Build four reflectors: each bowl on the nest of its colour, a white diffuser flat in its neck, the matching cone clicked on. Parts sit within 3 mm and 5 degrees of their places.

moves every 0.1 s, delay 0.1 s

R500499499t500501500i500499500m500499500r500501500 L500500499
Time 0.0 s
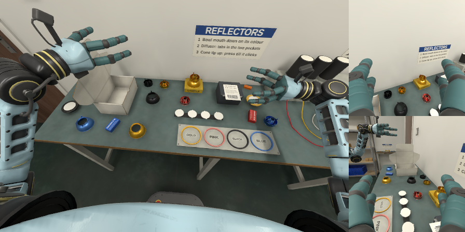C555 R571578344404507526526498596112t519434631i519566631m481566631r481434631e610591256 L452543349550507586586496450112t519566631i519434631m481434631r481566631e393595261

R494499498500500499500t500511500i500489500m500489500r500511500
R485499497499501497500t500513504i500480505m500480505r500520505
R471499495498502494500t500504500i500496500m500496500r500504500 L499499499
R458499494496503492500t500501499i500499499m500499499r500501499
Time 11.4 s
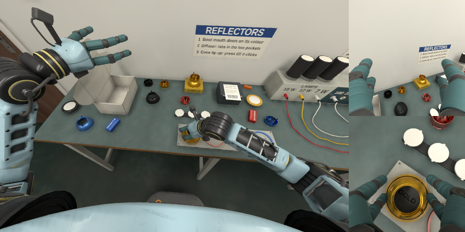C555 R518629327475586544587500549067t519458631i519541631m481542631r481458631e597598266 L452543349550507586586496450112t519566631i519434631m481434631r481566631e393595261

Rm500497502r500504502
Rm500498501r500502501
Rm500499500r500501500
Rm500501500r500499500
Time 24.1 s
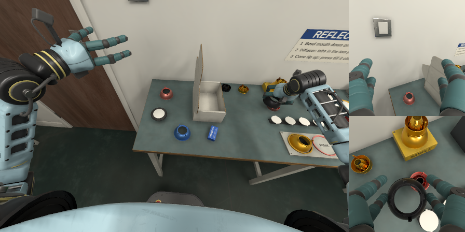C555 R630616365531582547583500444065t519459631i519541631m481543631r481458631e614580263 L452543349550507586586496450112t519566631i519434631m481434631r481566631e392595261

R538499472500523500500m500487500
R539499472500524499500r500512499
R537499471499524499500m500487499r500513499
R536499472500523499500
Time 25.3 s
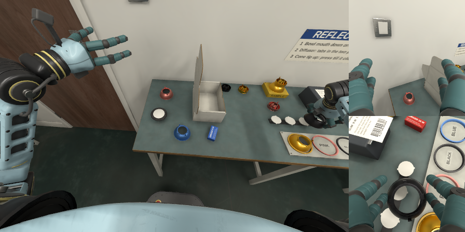C555 R668616332556583509515500401065t519459631i519541631m481542631r481458631e620575253 L452543349550507586586496450112t519566631i519434631m481434631r481566631e392595261

R531499456500523499500m500484498
R528499458499522500500r500517499e501501493
R524498462499520500500e498507495
R518499470499516500500e496510498
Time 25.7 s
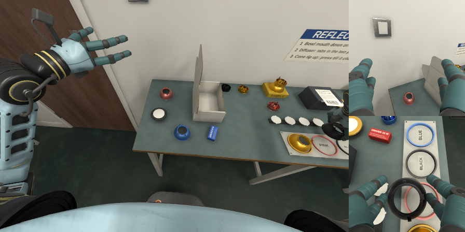C555 R677616319556583495492500400065t519459631i519541631m481542631r481458631e622573249 L452543349550507586586496450112t519566631i519434631m481434631r481566631e392595261

R512499478500512500500m500483498e497508500
R505500488r500518498
hold
R499499498
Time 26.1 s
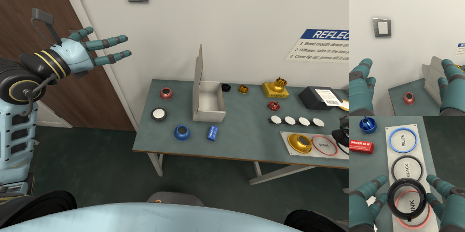C555 R682616312555583488478500402065t519459631i519541631m481542631r481458631e621576249 L452543349550507586586496450112t519566631i519434631m481434631r481566631e392595261

Rr500519498
Rm500482498
R501499499
R506502498r500520498e497505504
R514506496e495508507
R524512493500500499500m500481498
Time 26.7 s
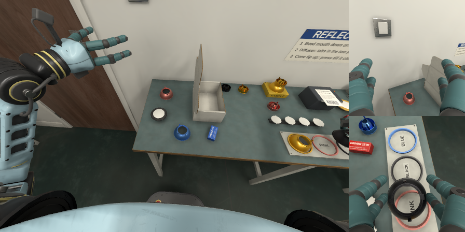C555 R683617312555583488479500402065t519459631i519541631m481542631r481458631e620577250 L452543349550507586586496450112t519566631i519434631m481434631r481566631e392595261

R532517491
R534518491r500521498
R531517492499500499500
R523513494m500480498
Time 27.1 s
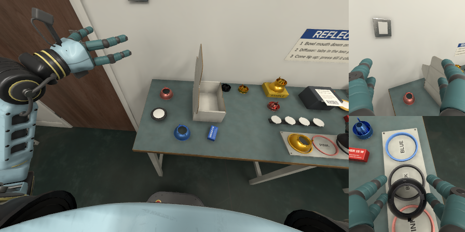C555 R693622309555583487478500402065t519459631i519541631m481542631r481458631e619577254 L452543349550507586586496450112t519566631i519434631m481434631r481566631e392595261

R515510496r500521498
R508508497
R505507498m500479498r500522498
R502508498
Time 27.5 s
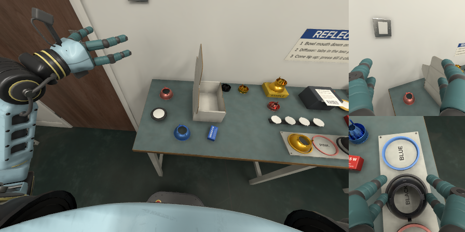C555 R699626308555582487478499402065t519459631i519541631m481542631r481458631e618577258 L452543349550507586586496450112t519566631i519434631m481434631r481566631e392595261

R500508499t500494500i500506500m500485500r500516500
R499506499t500488500i500512500m500492502r500509501
Rm500494502r500507501
Rt500494500m500495502r500505501
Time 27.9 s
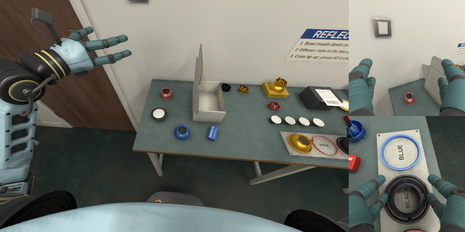C555 R699629308556582487478499402080t519451631i519547632m481543632r481458632e617577259 L452543349550507586586496450112t519566631i519434631m481434631r481566631e392595261

Rm500496501r500503501
Rm500498501r500501501
Rm500499500r500500501
Rm500501500r500498500
Rm500503499r500497500
Rm500504499r500496499
Rm500506499r500494499
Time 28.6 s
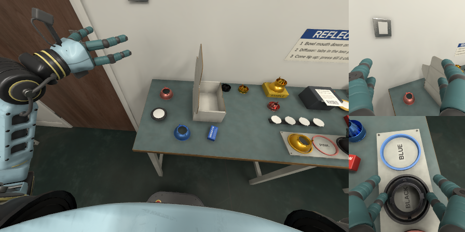C555 R700629308556582487478499402088t519448631i519552631m481544633r481455633e617577259 L452543349550507586586496450112t519566631i519434631m481434631r481566631e392595261

Rm500506499r500494499
Rm500505499r500495499
Rr500497499
hold
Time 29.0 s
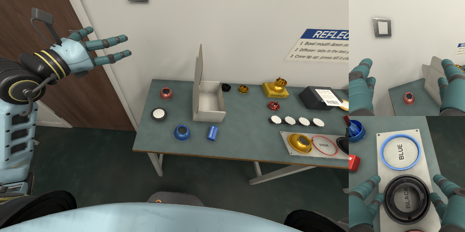C555 R700629308556582487478499402088t519448631i519552631m481551632r481449632e617577259 L452543349550507586586496450112t519566631i519434631m481434631r481566631e392595261

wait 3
R499498499
hold
hold
L499499499500500499500
L501498499499501496500
L504495498498502491500e502502501
L507491498496505483500e504503502
